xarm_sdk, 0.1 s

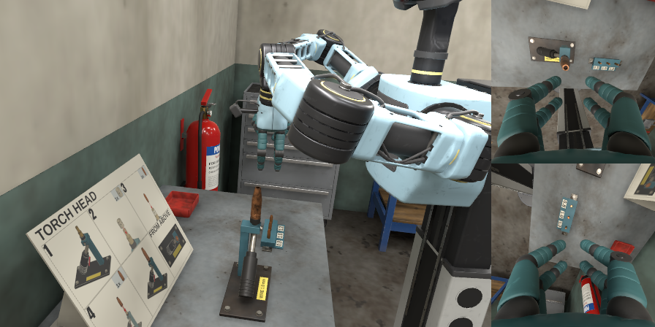R 360 -209 299, 0 0 -100, 99 17 0, 19, tips 19 -18 131, 19 18 131, -19 18 131, -19 -17 131. L 373 21 314, -2 -11 -99, -3 -99 11, 33, tips 19 25 131, 19 -25 131, -19 -25 131, -19 25 131. Base. Camera 435 858 602, -1 -94 -34, -100 -1 7
right.set_servo_cartesian([359.7, -208.6, 298.9, -179.9, -0.1, 99.8])
right.set_gripper_position(148)
right.move_thumb(18.6, -17.8, 131.1)
right.move_index(18.6, 17.8, 131.0)
right.move_middle(-18.6, 17.8, 131.0)
right.move_ring(-18.6, -17.4, 131.1)
left.set_servo_cartesian([372.7, 20.5, 313.5, 173.4, 1.2, -1.9])
left.set_gripper_position(255)
left.move_thumb(18.6, 24.9, 131.1)
left.move_index(18.6, -24.7, 131.1)
left.move_middle(-18.6, -24.8, 131.1)
left.move_ring(-18.6, 24.7, 131.1)
base.move(0.0, 0.0, 0.0)

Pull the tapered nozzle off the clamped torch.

right.set_servo_cartesian([359.8, -208.2, 299.0, -179.9, -0.1, 99.8])
right.move_thumb(18.6, -17.7, 130.8)
right.move_index(18.6, 18.3, 131.3)
right.move_middle(-18.6, 18.3, 131.3)
right.move_ring(-18.6, -17.6, 131.3)
left.set_servo_cartesian([367.0, 20.0, 295.0, 179.6, 0.1, -0.4])
left.set_gripper_position(253)
left.move_thumb(18.6, 25.3, 131.2)
left.move_index(18.6, -25.1, 131.3)
left.move_middle(-18.6, -25.1, 131.3)
left.move_ring(-18.6, 25.1, 131.3)
base.move(0.2, 0.1, 0.0)
